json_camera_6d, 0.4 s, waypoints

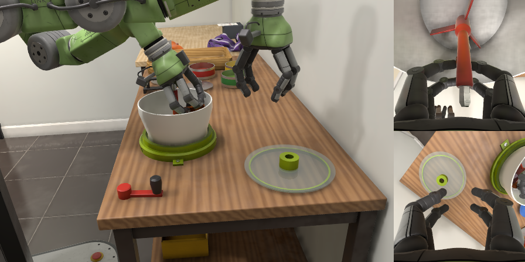R 140 -85 704, 6 89 44, -80 -22 55, 46, tips 18 -31 147, 18 31 147, -18 31 146, -18 -31 146. L -1 -53 818, 53 80 28, 21 -44 87, 8, tips 18 13 130, 18 -11 131, -18 -6 130, -18 6 130. Base. Camera 410, -5 -90 -44
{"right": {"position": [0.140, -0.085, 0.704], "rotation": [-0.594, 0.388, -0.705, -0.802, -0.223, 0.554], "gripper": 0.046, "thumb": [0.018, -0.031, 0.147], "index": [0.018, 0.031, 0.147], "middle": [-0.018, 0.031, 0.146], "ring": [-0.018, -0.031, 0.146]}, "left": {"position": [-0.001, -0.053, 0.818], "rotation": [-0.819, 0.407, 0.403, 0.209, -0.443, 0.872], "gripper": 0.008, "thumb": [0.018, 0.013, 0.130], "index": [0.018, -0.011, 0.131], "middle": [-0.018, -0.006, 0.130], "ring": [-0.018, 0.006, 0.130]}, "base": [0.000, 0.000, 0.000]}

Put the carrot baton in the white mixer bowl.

{"right": {"position": [0.140, -0.084, 0.704], "rotation": [-0.596, 0.389, -0.702, -0.801, -0.226, 0.555], "gripper": 0.046, "thumb": [0.018, -0.031, 0.147], "index": [0.018, 0.031, 0.147], "middle": [-0.018, 0.030, 0.146], "ring": [-0.018, -0.030, 0.146]}, "left": {"position": [-0.001, -0.052, 0.819], "rotation": [-0.819, 0.407, 0.404, 0.209, -0.443, 0.872], "gripper": 0.010, "thumb": [0.018, 0.014, 0.131], "index": [0.018, -0.012, 0.131], "middle": [-0.018, -0.008, 0.130], "ring": [-0.018, 0.007, 0.130]}, "base": [0.000, 0.000, 0.000]}
